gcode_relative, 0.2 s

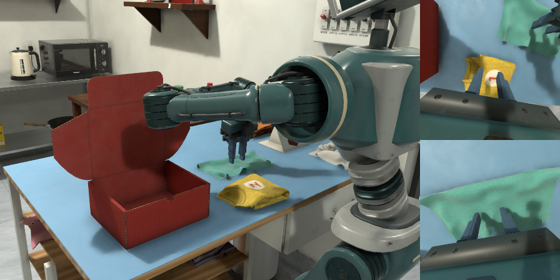R 528 -58 30, -1 1 -100, -1 -100 -1, 44. L 376 91 134, 14 -8 -99, 0 -100 8, 30. Base. Camera -428 869 570, 72 -60 -33, -63 -78 3

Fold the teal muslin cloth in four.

T1 G91 G1 X-1.0 Y-10.8 Z21.4 A0.0 B0.0 C0.0 S50.1
